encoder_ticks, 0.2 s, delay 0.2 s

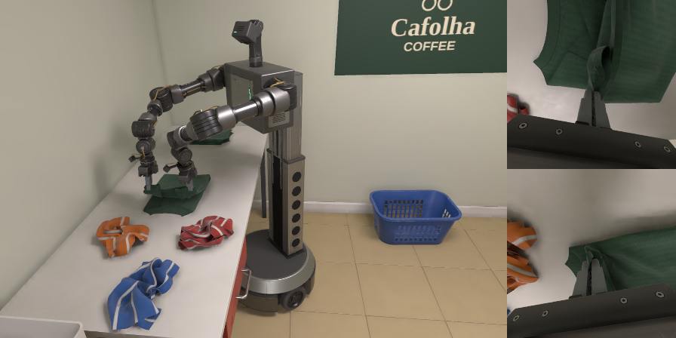R joints 82 6 -104 61 -65 -4 4, 624 -78 895, 12 8 -99, -60 -79 -14, 4. L joints 88 9 -117 93 -54 5 -44, 460 38 894, -14 -18 -97, -60 -77 23, 2. Torso joints 825. Base. Camera 909 1439 1723, -44 -77 -46, -86 51 -4
2975,2118,865,2748,1305,2003,2089,4,3045,2148,717,3108,1439,2110,1548,2,825,0,0,2048

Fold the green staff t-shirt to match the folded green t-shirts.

2936,2020,816,2563,1329,2038,2025,0,3002,2164,695,3044,1477,2120,1474,0,825,0,0,2048
